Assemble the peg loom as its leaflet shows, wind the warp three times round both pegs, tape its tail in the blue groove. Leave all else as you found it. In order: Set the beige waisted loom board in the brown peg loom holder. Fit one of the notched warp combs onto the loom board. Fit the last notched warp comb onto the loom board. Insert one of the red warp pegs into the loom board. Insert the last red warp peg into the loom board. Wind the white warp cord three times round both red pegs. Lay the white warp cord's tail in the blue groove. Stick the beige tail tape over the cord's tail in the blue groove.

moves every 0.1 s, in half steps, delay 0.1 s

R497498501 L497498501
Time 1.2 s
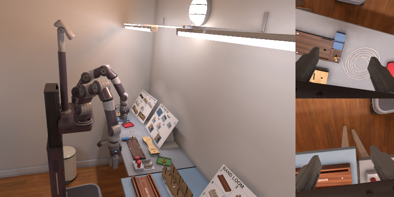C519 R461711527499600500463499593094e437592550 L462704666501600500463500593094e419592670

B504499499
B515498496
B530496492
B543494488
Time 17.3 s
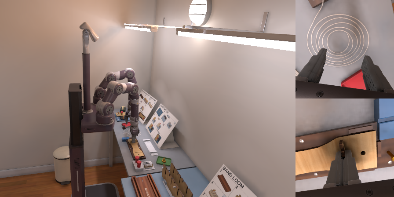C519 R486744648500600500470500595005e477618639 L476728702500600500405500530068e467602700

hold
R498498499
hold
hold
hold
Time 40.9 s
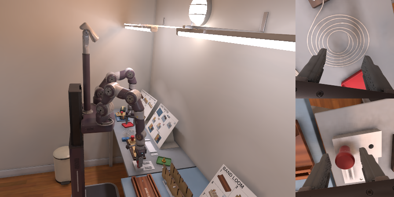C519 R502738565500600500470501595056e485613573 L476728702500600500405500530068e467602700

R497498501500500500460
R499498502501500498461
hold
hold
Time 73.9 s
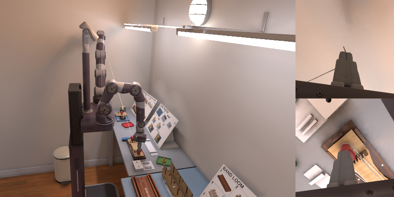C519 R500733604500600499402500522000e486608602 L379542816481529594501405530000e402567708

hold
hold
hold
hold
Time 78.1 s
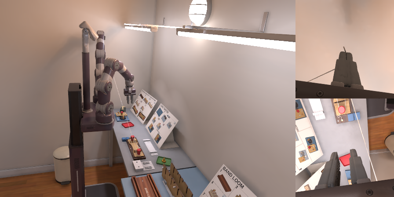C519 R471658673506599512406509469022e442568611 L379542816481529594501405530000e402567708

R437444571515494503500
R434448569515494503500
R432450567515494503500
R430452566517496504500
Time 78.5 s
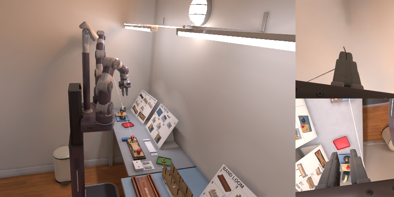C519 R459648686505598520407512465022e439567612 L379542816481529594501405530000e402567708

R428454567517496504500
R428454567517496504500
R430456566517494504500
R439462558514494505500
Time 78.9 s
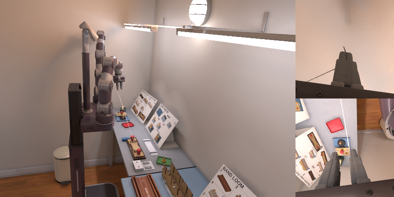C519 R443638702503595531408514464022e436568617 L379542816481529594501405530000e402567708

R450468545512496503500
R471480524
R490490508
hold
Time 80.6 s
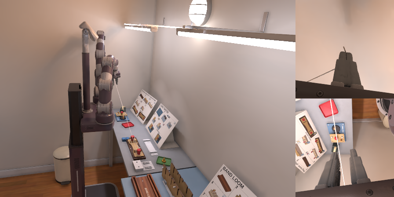C519 R435633711500593537408515463022e435569621 L379542816481529594501405530000e402567708

R514524519
R510526517
R507526515
R503524509
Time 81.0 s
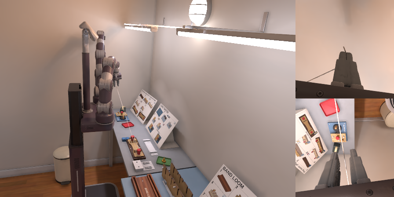C519 R437639715500592538409516463022e435571625 L379542816481529594501405530000e402567708

R501512503
hold
hold
hold
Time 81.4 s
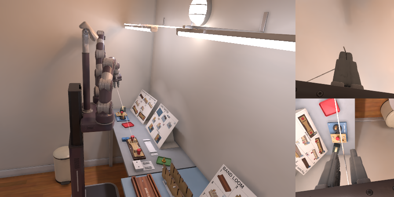C519 R437641715500592538409516463022e435571626 L379542816481529594501405530000e402567708

R501500498500500500478
hold
hold
hold
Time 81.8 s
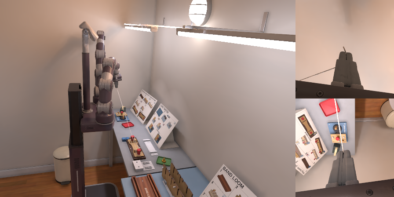C519 R437641715501592538409516463000e435571626 L379542816481529594501405530000e402567708

hold
hold
hold
hold
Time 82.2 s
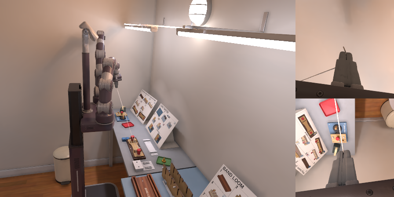C519 R437641715501592538409516463000e435571626 L379542816481529594501405530000e402567708

hold
hold
hold
hold
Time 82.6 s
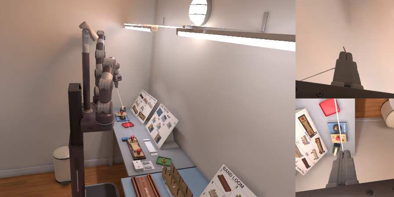C519 R437641715501592538409516463000e435571626 L379542816481529594501405530000e402567708

hold
R505514503496502499500 L509512487494502501500
R510532510490504500500 L516526477489504502500
R515552517487506501500 L518532474486504503500
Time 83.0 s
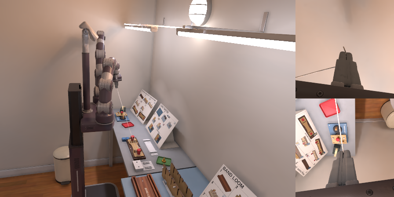C519 R438644717501594535408515464000e436573629 L380545814482533593502406534000e402566705

R519566522487506501500 L519534476487504501500
R522580527487504501500 L520538477487504501500
R526588530487504501500 L521544476486506500500
R526592525487504501500 L525552471484506499500
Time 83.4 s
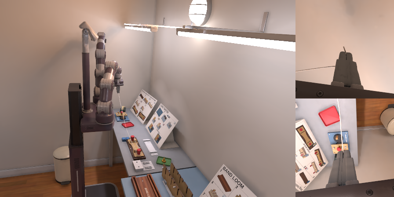C519 R442660723501597525407510466000e438582643 L384554810484541590504409542000e404564699

R525594517486504500500 L529560464481506499500
R527594504486504500500 L532568461479506498500
R527594492484502501500 L533574459478506497500
R529594479483500500500 L535578459476508496500
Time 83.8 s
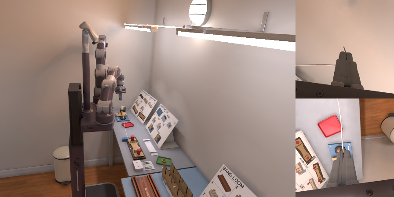C519 R448681724501599513406506467000e441594654 L390568803489553584505416554000e406563691

R529590469483500500500 L537580457476508496500
R527586458484500501500 L536584454476508496500
R526582448486500503500 L537584453476506496500
R525578442 L538584451476506496500
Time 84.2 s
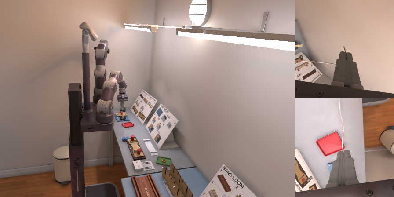C519 R454700716500600501406500466000e445602659 L398586794494567574506426567000e407563684

R523574441 L538584451476508496500
R521574437 L538584451476508496500
R521572434 L539582454476508496500
R520568429 L543580452476508496500
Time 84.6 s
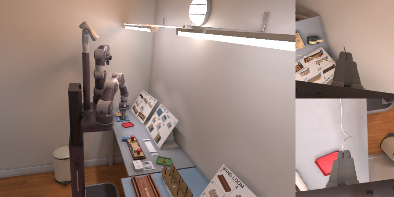C519 R458716703500600500406500466000e449606658 L406605785500578562508438578000e407563680

R516562426 L545576451478508497500
R514560422 L549572449478510497500
R515558418 L555566448479510495500
R516554416 L561560447479508495500
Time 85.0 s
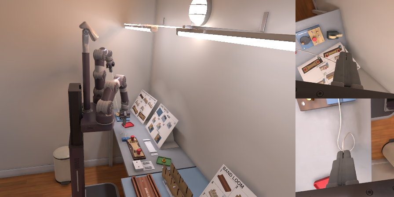C519 R462729687499600501406500466000e453609657 L417621775505587549512450586000e406563678

R520548414 L565554447479508495500
R529538418 L570542451482510495500
R542528427 L574530456486510493500
R559516449 L578516461491508492500
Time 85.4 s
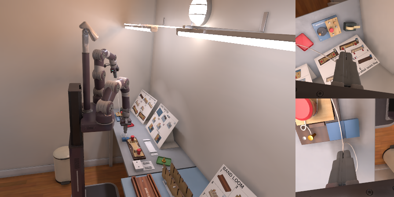C519 R468738670499600501406500466000e461613653 L431630765511592538516461591000e405563679

R570506468 L580504465494508491500
R573500492 L579492469498510489500
R574500505 L579484474500510490500
R568498493499500497500 L579480469501508488500
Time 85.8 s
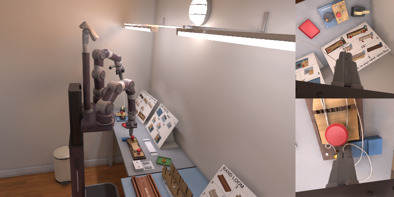C519 R483739668499600501406499466000e472615649 L448630759519592535519462591000e404563680

R557496466 L580482465499508487500
R541496443 L578484456496510488500
R524498429 L575484450496510488500
R504498430 L572486448495508489500
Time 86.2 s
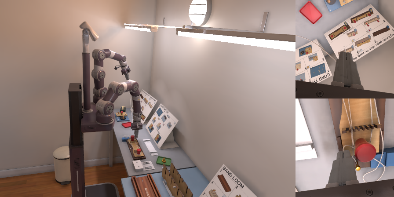C519 R492739658500600501406500466000e479614642 L465628750527591532522462590000e404563681

R490498437 L570488446495508489500
R486500439 L567490444494510491500
R492500434498500499500e525492478 L562492441494510491500e504502505
R507500422e545492470 L555498438493508493500e505500506
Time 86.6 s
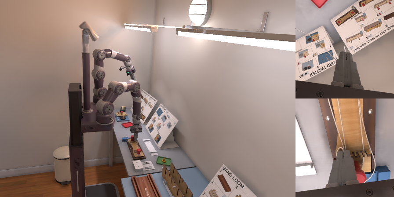C519 R490738644500600500406500466000e482612636 L479626739534590526525464590000e405563683

R519500411e548496448 L547502438493508495500
R526500402e545498427 L546506437491508499500
R532500393e542500410 L545508431489510498500
R537498407e533500416 L543506433491510499500
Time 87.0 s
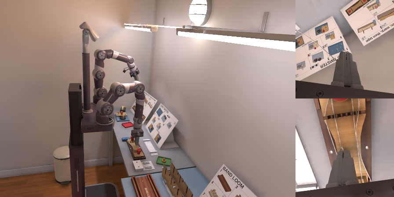C519 R496739625500600501406500466000e492612622 L489628725537591519530469590000e407564684

R540498431 L540500438492508497500e517496507
R544498450 L534498446495508497500e517494504
R546498461 L529500454495508497500
R545496456 L525506456496508499500
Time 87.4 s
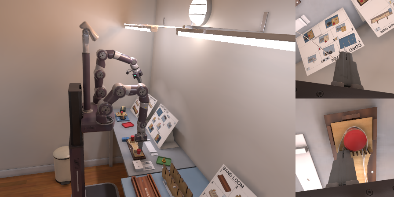C519 R504739613500600501406500466000e498612611 L497629714538591513535473590000e410563685

R540492438 L523510455494508501500
R534490422 L522514454495508504500
R527490414 L517516454495506504500
R508492421 L512520457497506505500
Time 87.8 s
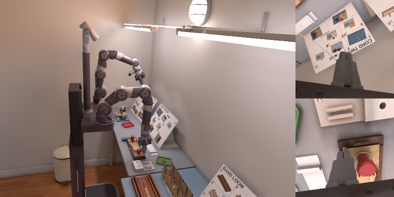C519 R510738600500600501406500466000e503611601 L502632706537593509540476589000e414563686

R480492433 L506520466497508505500
R455492450 L502516475498508503500
R433494467 L499510484498506503500
R429496488497500501500 L495504494501506503500
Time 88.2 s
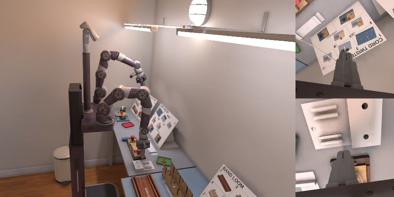C519 R503737586500600501406501466000e497610586 L504636698533594505545479587000e418564686

R436498509e422502515 L496496502503506499500e503502499
R451500525e441502525 L499492509502506497500e496500499
R467500531e466502528 L499490512502506497500e493498500
R481498524e486500520 L499494509e496498499
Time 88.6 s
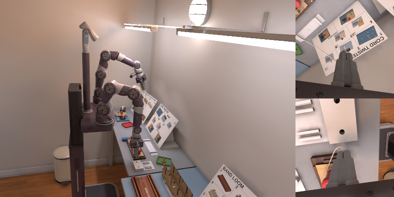C519 R493737590500600500406500466000e484610590 L503635699534594505549477584000e418564686

L499496504501502498500e500500500
R496500502 Le500500500
hold
hold
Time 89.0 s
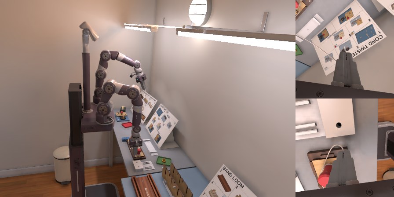C519 R492737591500600500406500466000e484610592 L504635700535594505550477584000e417564686

L496500499
R496498502
R493498503
hold
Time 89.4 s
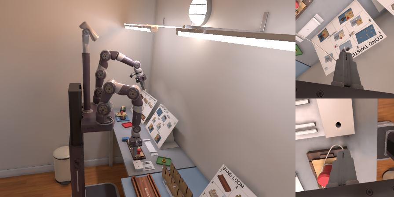C519 R492737592500600500406500466000e484610592 L503635700535594506550477584000e417564686

hold
hold
hold
hold
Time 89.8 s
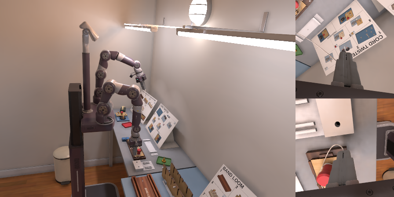C519 R492737592500600500406500466000e484610592 L503635700535594506550477584000e417564686

L497498501
hold
R498498506 L493496507502502501500
R495498521501496498500 L480494525506506502500
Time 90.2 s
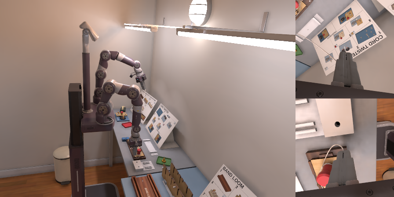C519 R492737592500600500406500466000e484610592 L503635700535594506550476583000e417564686

R491498535501492498500 L465492544509510501500
R488498543500492500500 L451496554509510504500
R488498545 L441502554510510507500
R490500546 L431508555512510508500
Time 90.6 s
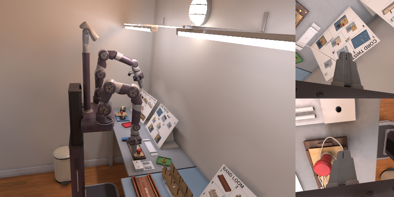C519 R490737599500600500407500462000e483610597 L496634709533594509556473579000e413563686

R490500546 L425512553512510508500
R493500546 L420512554510510510500
R494502544 L416514552509510511500
R490508544 L418516546509510511500
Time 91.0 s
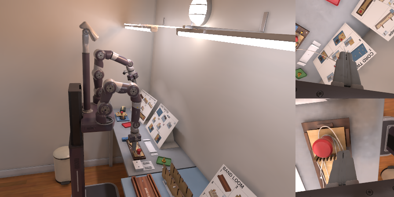C519 R489737610500600500407500462000e481610608 L478637722528595514564471571000e403563683

R488512543e507510543 L422518539508510513500
R484514538e511512541 L433516531508512513500
R485514529e508512534 L450512524505510511500
R490508515e504508519 L472506512503506507500
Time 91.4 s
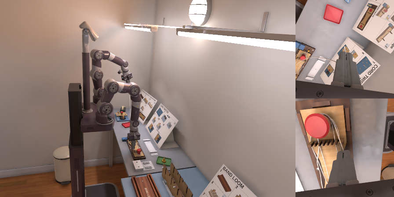C519 R486740618500600500407500462000e482613616 L464641729522596516572473564000e400563679

Re501502506
hold
R499500497
hold
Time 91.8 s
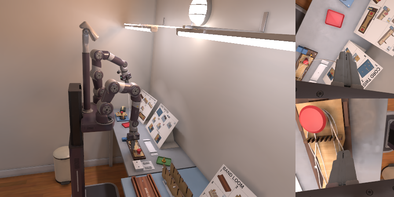C519 R486740619500600500407500462000e482613617 L463641729521596516573474564000e400564679

hold
R501500498
hold
hold
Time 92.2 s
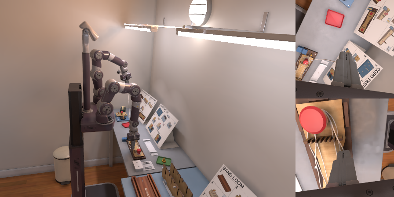C519 R486740618500600500407500462000e483613616 L463641729521596516572474564000e400564679

hold
hold
hold
R496502502
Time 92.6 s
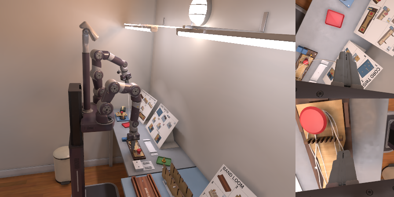C519 R486740618500600500407500462000e483613616 L463641729521596516572474564000e400564679

R495506504
R495506504
R494504501
R493504503
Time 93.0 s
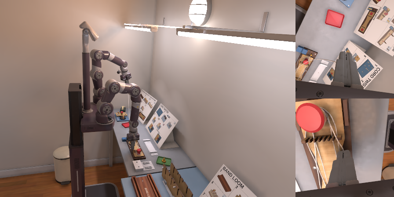C519 R486742619500600500407500462000e483614618 L463641729521596516572474564000e400564679

R495506504
R495506504
R495504504
R497504505
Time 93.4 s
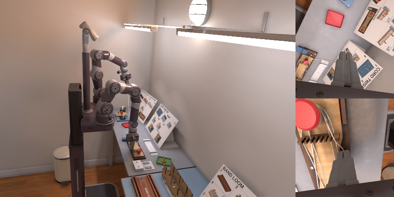C519 R484743620500600500407500462000e482616619 L463641729521596516572474564000e400564679

R495504507
R495502507
R495502507
R495502507
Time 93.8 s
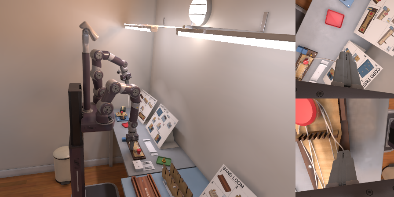C519 R484744622500600500407500462000e482617620 L463641729521596516572474564000e400564679

R495500507
R495498507
R495500507
R497500508
